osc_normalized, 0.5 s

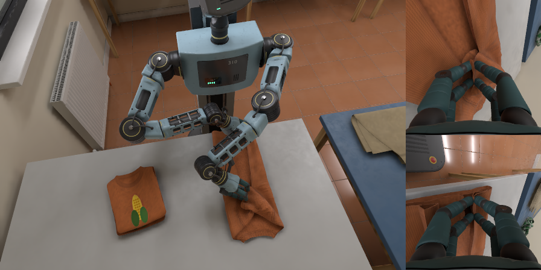R 264 63 825, 0 60 -80, 0 80 60, 0, tips 18 -7 132, 19 8 133, -19 7 133, -19 -6 133. L 541 4 830, 27 61 -75, 35 66 66, 0, tips 19 8 132, 19 -7 133, -19 -7 132, -19 8 133. Base. Camera 829 -141 1753, -53 2 -84, 14 99 -6

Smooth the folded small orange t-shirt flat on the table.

[-0.001, 0.032, 0.036, 0.000, 0.000, 0.000, 0.53, -0.003, -0.275, 0.114, 0.000, 0.351, 0.199, 0.000, 0.360, 0.203, 0.000, -0.369, 0.198, 0.014, 0.029, 0.040, 0.000, 0.000, 0.000, 0.56, 0.003, 0.266, 0.115, 0.000, -0.350, 0.196, 0.000, -0.334, 0.194, 0.000, 0.328, 0.188, 0.000, 0.000, 0.000]
